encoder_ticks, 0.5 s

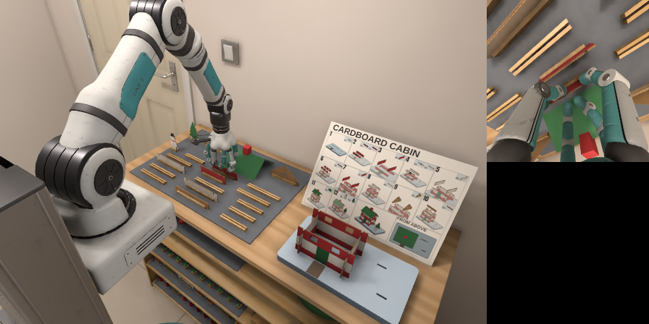R joints -11 50 96 0 34 15, 609 104 861, 1 0 -100, 100 -7 1, 19, tips 0 -16 147, 41 -13 147, 11 15 147, -10 15 147, -41 -13 147. Torso joints 760. Base. Camera -161 -499 1577, 67 45 -59, 55 -84 -1
1926,2613,3140,2046,2432,2219,19,0,-16,147,41,-13,147,11,15,147,-10,15,147,-41,-13,147,760,0,0,2048

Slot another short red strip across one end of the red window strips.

1929,2626,3135,2051,2426,2212,19,0,-16,146,40,-13,147,11,15,147,-10,15,147,-40,-13,147,760,0,0,2048
